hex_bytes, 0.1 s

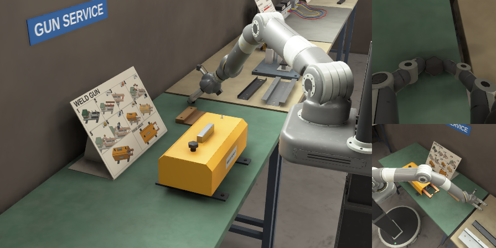R 41 822 2055, -57 70 42, 52 -8 85, 29, tips 0 -27 176, 30 124 157, 0 25 178, -30 124 157. Base. Camera 851, 0 42 91, 100 0 0

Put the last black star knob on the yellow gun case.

800800800800800800ED080083C7EB8007EE80B8007A87D48007E7813800800800
